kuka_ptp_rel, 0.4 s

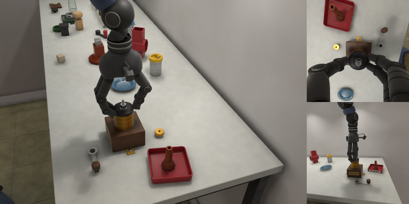R joints -29 132 25 109 -67 29 -31, 682 -483 127, 1 0 -100, -97 24 -1, 51, tips 0 -37 176, 15 37 178, -15 36 178. Torso joints 494. Base. Camera 408 -1071 618, 43 68 -59, 85 -53 2

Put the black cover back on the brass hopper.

GRIP(59.3)
SET_thumb({thumb_x 0.0, thumb_y -17.7, thumb_z 3.1})
SET_index({index_x 0.0, index_y 15.3, index_z 2.0})
SET_middle({middle_x 0.0, middle_y 15.4, middle_z 2.0})
